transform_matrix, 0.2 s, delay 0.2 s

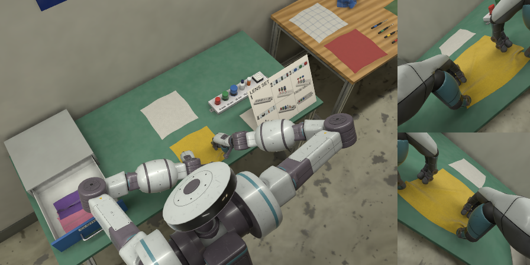R 503 -384 32, -1 0 -100, 100 10 -1, 43, tips 21 27 153, 30 90 155, 6 89 155. L 517 -195 32, 0 1 -100, -98 21 0, 43, tips 21 -27 153, 30 -89 155, 6 -90 154. Base. Camera -260 201 1742, 46 -27 -85, -57 -82 -5
right matrix: -0.098 0.995 -0.007 0.503 0.995 0.098 0.004 -0.384 0.005 -0.006 -1.000 0.032; gripper: 0.043; thumb: 0.021 0.027 0.153; index: 0.030 0.090 0.155; middle: 0.006 0.089 0.155
left matrix: -0.214 -0.977 0.003 0.517 -0.977 0.214 0.006 -0.195 -0.007 -0.001 -1.000 0.032; gripper: 0.043; thumb: 0.021 -0.027 0.153; index: 0.030 -0.089 0.155; middle: 0.006 -0.090 0.154
base: 0.000 0.000 0.000

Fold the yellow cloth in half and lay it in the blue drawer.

right matrix: -0.098 0.995 -0.004 0.508 0.995 0.098 -0.004 -0.384 -0.004 -0.005 -1.000 0.033; gripper: 0.045; thumb: 0.021 0.025 0.153; index: 0.030 0.091 0.155; middle: 0.006 0.090 0.155
left matrix: -0.213 -0.977 0.005 0.522 -0.977 0.213 -0.002 -0.196 0.001 -0.006 -1.000 0.032; gripper: 0.045; thumb: 0.021 -0.025 0.153; index: 0.030 -0.090 0.154; middle: 0.006 -0.091 0.154
